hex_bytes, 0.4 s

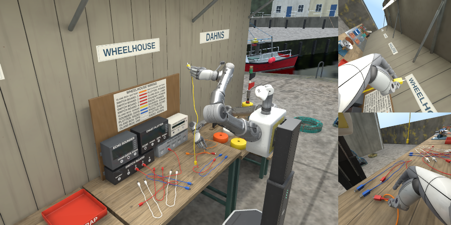R 297 1107 1839, 61 77 -21, -33 0 -94, 16, tips 15 28 134, 17 74 135, 6 47 79, -11 43 71. L 127 320 1517, -74 -21 64, 66 0 75, 1, tips 17 -39 133, 17 -63 135, 7 -48 67, -11 -46 60. Base. Camera 1168, -1 38 92, 100 3 0

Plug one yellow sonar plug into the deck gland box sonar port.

80C7EA80B800800800D7A800800800800800800800800800800800800808824804800800800FF5800800800800800800800800800800800800800800800
